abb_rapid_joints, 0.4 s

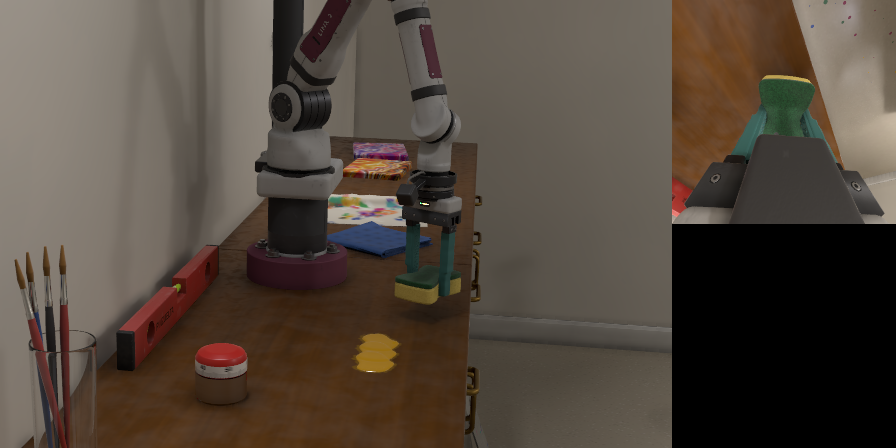R joints 35 26 135 -6 22 -101, 229 -160 49, 0 0 -100, 87 -49 0, 46. Camera 289 -1694 509, -13 96 -24, 99 14 3
MoveAbsJ [34.9,26.1,134.8,-5.7,22.0,-100.7], vmax, fine, tool0;
g_MoveTo 45.8;

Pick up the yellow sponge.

MoveAbsJ [44.7,24.4,132.7,-7.1,26.6,-86.1], vmax, fine, tool0;
g_MoveTo 44.0;
